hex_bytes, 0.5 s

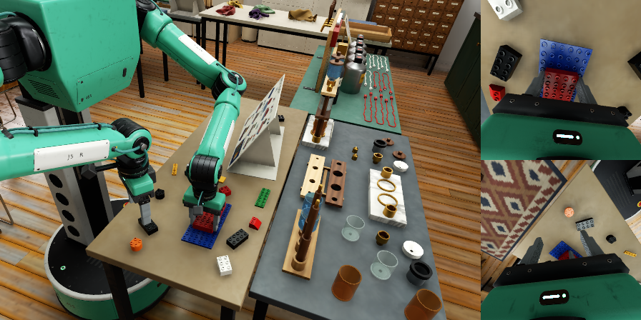R -209 579 557, -1 100 -1, -58 0 82, 77. L -54 726 651, 0 100 -1, -96 0 28, 62. Base. Camera 1475, 5 59 81, 100 -8 0

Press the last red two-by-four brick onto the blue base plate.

8028047FD8008008004BE80080487480080080084D800800800
